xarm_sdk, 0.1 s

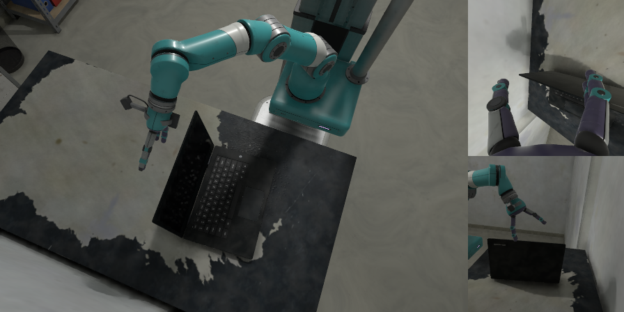R 571 -296 298, 58 -10 -81, -81 -18 -56, 106, tips 0 -64 122, 10 63 123, -10 63 123. Camera 768 -6 979, -35 -14 -93, -37 93 0
arm.set_servo_cartesian([571.3, -295.5, 298.3, -145.4, -11.0, -84.8])
arm.set_gripper_position(850)
arm.move_thumb(0.0, -63.5, 122.3)
arm.move_index(9.7, 62.5, 123.2)
arm.move_middle(-9.7, 62.5, 123.2)

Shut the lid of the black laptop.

arm.set_servo_cartesian([570.9, -294.6, 284.2, -145.4, -11.0, -84.8])
arm.move_thumb(0.0, -63.4, 122.3)
arm.move_index(9.7, 62.3, 123.3)
arm.move_middle(-9.7, 62.3, 123.3)
